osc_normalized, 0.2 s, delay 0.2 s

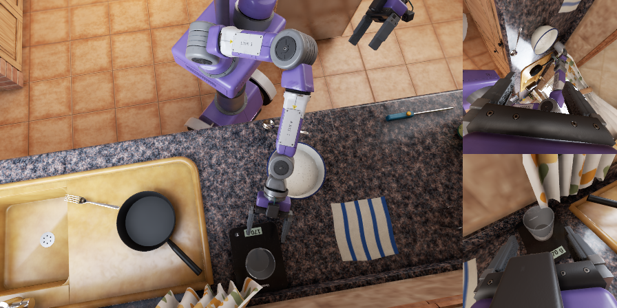R 529 -541 145, 36 -78 -51, -91 -41 -2, 94. L 441 76 294, 0 -87 -49, 54 -41 73, 94. Camera 438 -582 1047, -15 19 -97, 81 59 -1

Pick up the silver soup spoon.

[-0.101, 0.325, 0.001, 0.052, -0.015, -0.348, -0.53, 0.000, 0.000, 0.000, 0.000, 0.000, 0.000, -1.00]
